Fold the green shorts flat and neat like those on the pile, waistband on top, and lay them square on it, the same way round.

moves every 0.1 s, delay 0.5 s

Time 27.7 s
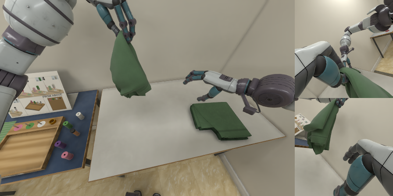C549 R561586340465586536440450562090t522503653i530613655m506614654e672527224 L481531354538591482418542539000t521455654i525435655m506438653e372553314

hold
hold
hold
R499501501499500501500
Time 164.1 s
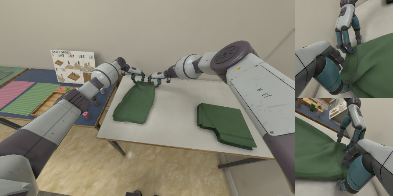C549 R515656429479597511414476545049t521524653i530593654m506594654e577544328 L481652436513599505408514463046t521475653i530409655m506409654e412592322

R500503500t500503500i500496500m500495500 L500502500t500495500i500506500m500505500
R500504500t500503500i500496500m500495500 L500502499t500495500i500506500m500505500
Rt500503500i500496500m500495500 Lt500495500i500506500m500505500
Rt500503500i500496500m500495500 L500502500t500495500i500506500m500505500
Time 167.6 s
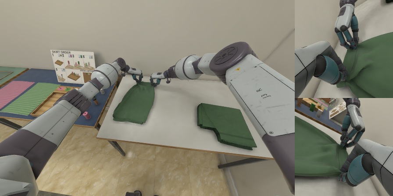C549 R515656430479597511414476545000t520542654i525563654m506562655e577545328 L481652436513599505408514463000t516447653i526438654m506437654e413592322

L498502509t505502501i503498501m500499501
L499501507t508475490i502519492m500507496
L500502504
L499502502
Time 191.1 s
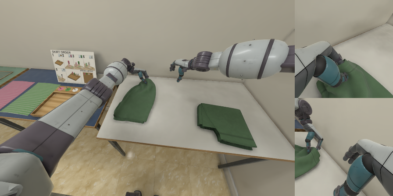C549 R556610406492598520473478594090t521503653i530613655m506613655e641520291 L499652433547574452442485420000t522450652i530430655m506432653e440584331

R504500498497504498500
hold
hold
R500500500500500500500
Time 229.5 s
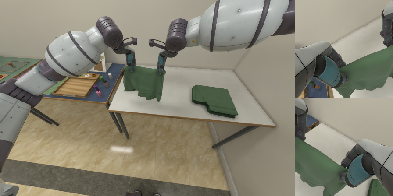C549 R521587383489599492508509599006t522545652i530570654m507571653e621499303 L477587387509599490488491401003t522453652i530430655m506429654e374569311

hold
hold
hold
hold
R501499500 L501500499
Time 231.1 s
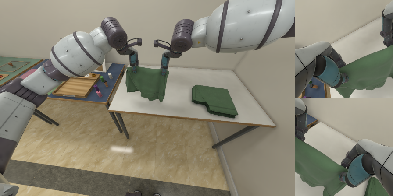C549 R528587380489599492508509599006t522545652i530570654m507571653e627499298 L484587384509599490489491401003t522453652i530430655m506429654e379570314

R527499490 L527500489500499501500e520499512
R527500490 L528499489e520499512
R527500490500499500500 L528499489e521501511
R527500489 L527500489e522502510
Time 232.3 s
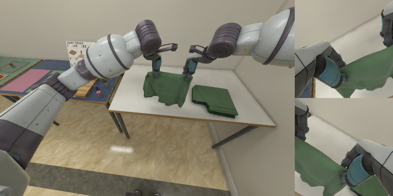C549 R562587368489599492506509599006t522545652i530570654m507571653e652505271 L518587371509599490490491401003t522453652i530430655m506429654e404572327

R527500490e513509475 L527499489
R527501489e513513475 L527500489
R527500490500499500500e513518474 L528500489e525493507
R527499490e512519474 L528500489500499500500e521481509
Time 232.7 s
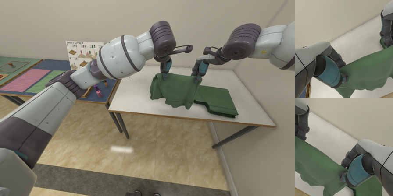C549 R574587363490599491505509599006t522545652i530570654m507571653e658508260 L530587366509599490491491401003t522453652i530430655m506429654e416573331

R528500490 L527500489e521483508
R528500490 L526499490e525492505
R527500490 L527500489500500500500e525493505
R527500490 L527499489e522479507
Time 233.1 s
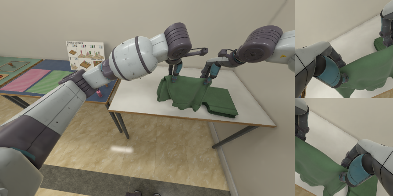C549 R586587359490599492505509599006t522545652i530570654m507571653e664514249 L542587362509599490491491401003t522453652i530430655m506429654e427572334

R527500490 L527499489e519467509
R527500490 L527499489e519462508
R527500490500499499500 L527500489500499500500e521470505
R527500490 L527499490e525482502
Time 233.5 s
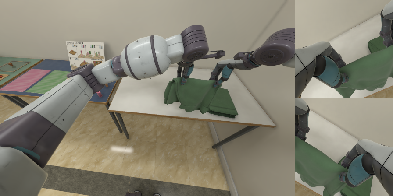C549 R598587354490599492504509599006t522545652i530570654m507571653e669520238 L554587357508599490492491401003t522453652i530430655m506429654e437566337

R526501490 L526501490e526494500
R525501491 L524501491e524498500
R522499492 L522500491
R519499493 L519500492
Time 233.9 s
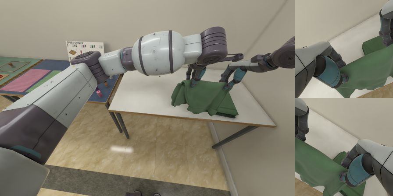C549 R611587350491599492504509600006t522545652i530570654m507571653e671525228 L566588353508599491493492401003t522453652i530430655m506429654e446552340

R516499494 L516499493
R514500495 L514499494
R511500496 L511500496
R509500497 L508500497
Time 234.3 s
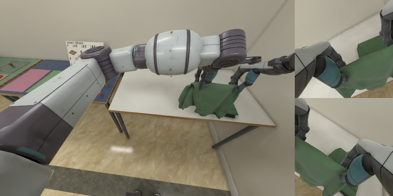C549 R621588346491599491504509600006t522545652i530570654m507571653e672529219 L577588348508599491493491401003t522453652i530430655m506429654e457550340

R505500498 L506500497
R503499499500499500500
R501499499 L501499500
hold
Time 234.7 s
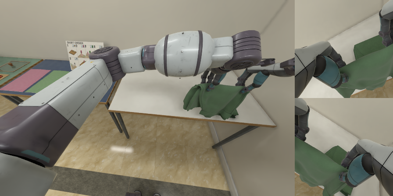C549 R628588344491599492504509600006t522545652i530570654m507571653e673532215 L583588346508599491493491401003t522453652i530430655m506429654e464551340

hold
hold
hold
hold
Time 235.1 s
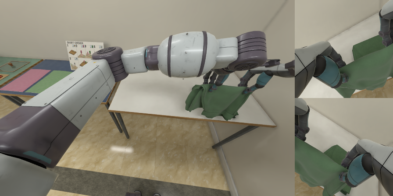C549 R630588343491599491503509600006t522545652i530570654m507571653e673533213 L585588345508599491493491401003t522453652i530430655m506429654e465551339

hold
hold
hold
hold
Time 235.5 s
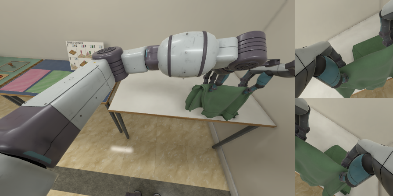C549 R630588343491599491503509600006t522545652i530570654m507571653e673533213 L585588345508599491493491401003t522453652i530430655m506429654e465551339

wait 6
B502500499
B511499492
B525498480
B540496468
B549495461
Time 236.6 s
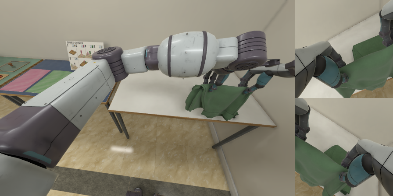C549 R630588343491599491503509600006t522545652i530570654m507571653e673533213 L585588345508599491493491401003t522453652i530430655m506429654e465551339

B551495461
B544496466
B531497475
B514499487
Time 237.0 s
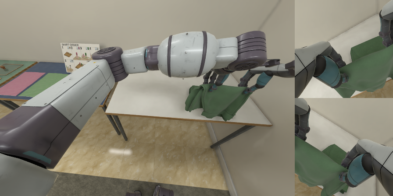C549 R630587343491599492503508600006t522545652i530570654m507571653e674533215 L585587346509599492493492401003t522453652i530430655m506429654e466551341

hold
hold
hold
hold
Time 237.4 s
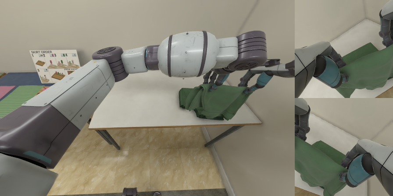C550 R629589342491599491503509600006t522545652i530570654m507571653e672532211 L585589345508599490493491401003t522453652i530430655m506429654e465550337

hold
L501501501
hold
hold
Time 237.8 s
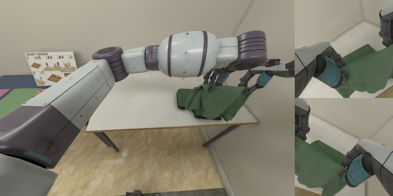C549 R630587343491599492503508600006t522545652i530570654m507571653e673533214 L585587345508599491493492401003t522453652i530430655m506429654e466551340

hold
hold
hold
hold
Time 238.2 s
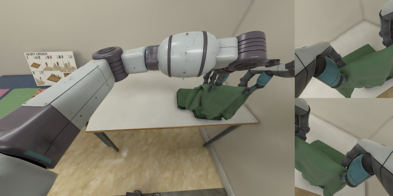C549 R630588343491599491503509600006t522545652i530570654m507571653e672533213 L585588345508599491493491401003t522453652i530430655m506429654e465551339

hold
hold
hold
hold
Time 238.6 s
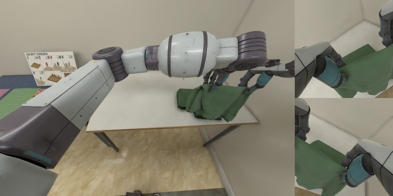C549 R630588343491599491503509600006t522545652i530570654m507571653e673533213 L585588345508599491493491401003t522453652i530430655m506429654e465551339

hold
hold
hold
hold
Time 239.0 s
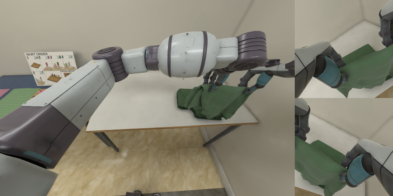C549 R630588343491599491503509600006t522545652i530570654m507571653e673533213 L585588345508599491493491401003t522453652i530430655m506429654e466551339

hold
hold
hold
hold
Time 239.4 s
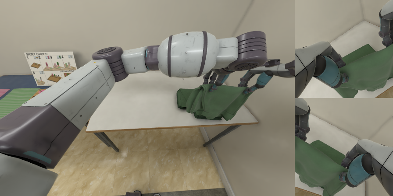C549 R630588343491599491503509600006t522545652i530570654m507571653e673533213 L585588345508599491493491401003t522453652i530430655m506429654e465551339

hold
hold
hold
hold
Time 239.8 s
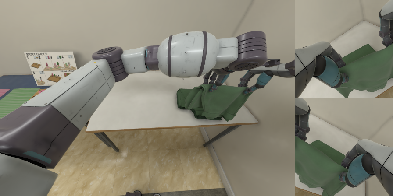C549 R630588343491599491503509600006t522545652i530570654m507571653e673533213 L585588345508599491493491401003t522453652i530430655m506429654e465551339

hold
hold
hold
hold
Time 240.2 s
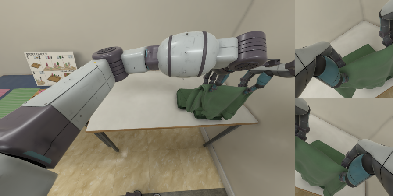C549 R630588343491599491503509600006t522545652i530570654m507571653e673533213 L585588345508599491493491401003t522453652i530430655m506429654e465551339

hold
hold
hold
hold
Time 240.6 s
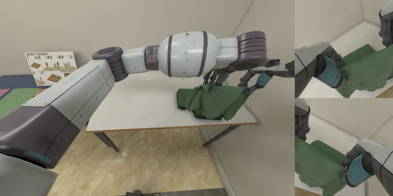C549 R630588343491599491503509600006t522545652i530570654m507571653e673533213 L585588345508599491493491401003t522453652i530430655m506429654e465551339

hold
hold
hold
hold
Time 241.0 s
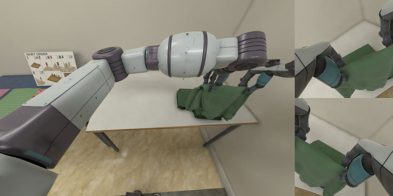C549 R630588343491599491503509600006t522545652i530570654m507571653e673533213 L585588345508599491493491401003t522453652i530430655m506429654e465551339

hold
hold
hold
hold
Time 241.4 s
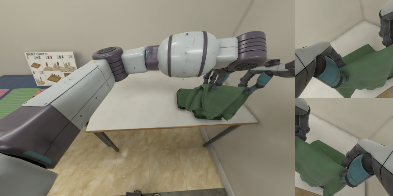C549 R630588343491599491503509600006t522545652i530570654m507571653e673533213 L585588345508599491493491401003t522453652i530430655m506429654e465551339

hold
hold
hold
hold
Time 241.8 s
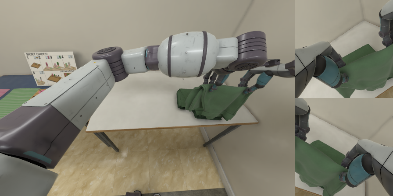C549 R630588343491599491503509600006t522545652i530570654m507571653e673533213 L585588345508599491493491401003t522453652i530430655m506429654e465551339

hold
hold
hold
hold
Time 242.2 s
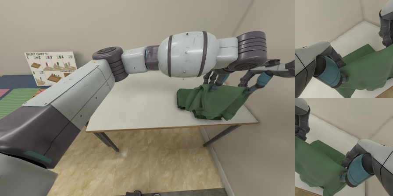C549 R630588343491599491503509600006t522545652i530570654m507571653e673533213 L585588345508599491493491401003t522453652i530430655m506429654e465551339

hold
hold
hold
hold
R500501500 L500501500
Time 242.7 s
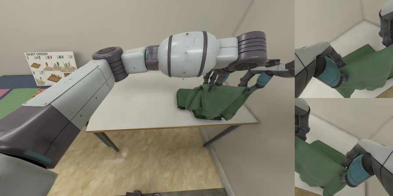C549 R630588343491599491503509600006t522545652i530570654m507571653e673533213 L585588345508599491493491401003t522453652i530430655m506429654e465551339

R500502500 L500502500
R500505500 L500505500
R500507500 L500508500
R500511500 L499511500
R500513500 L499512500
R499515500 L500514501
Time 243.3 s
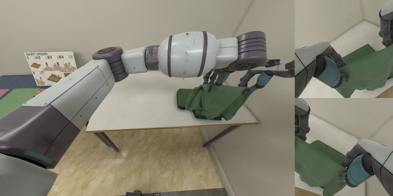C549 R630588343491599491503509600006t522545652i530570654m507571653e673533213 L585588345508599491493491401003t522453652i530430655m506429654e466551339

R499515500 L500516501
R500516501 L499517501
R500516502 L499516501e498506499
R500516503 L499515504500499500500e498504499
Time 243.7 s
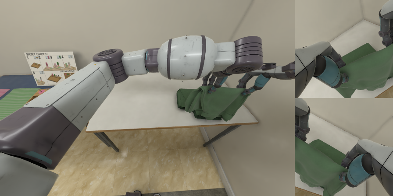C549 R630592343491599491503509600006t522545652i530570654m507571653e673533214 L585592345508599491493491401003t522453652i530430655m506429654e465554339

R500514506 L500514506
R500510511 L500511510
R501507514 L500507514
R501505516 L500505516
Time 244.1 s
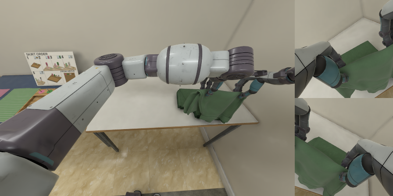C549 R630599343491599491503509600006t522545652i530570654m507571653e673534214 L585599346508599491493491401003t522453652i530430655m506429654e464558338

R501504516 L501504516
R501505515 L501504516
R501506515 L501505516
R500507515 L501507515e499499501
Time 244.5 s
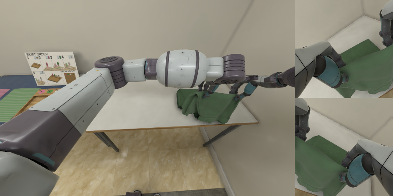C549 R630605347491599491503509600006t522545652i530570654m507571653e672532220 L585605349508599491494491401003t522453652i530430655m506429654e464560338

R501507515e497494518 L500507515
R501508515e497491517 L500507515499500500500
R501506515500500500500e496494518 L500508514
R500508513499500500500 L500509513
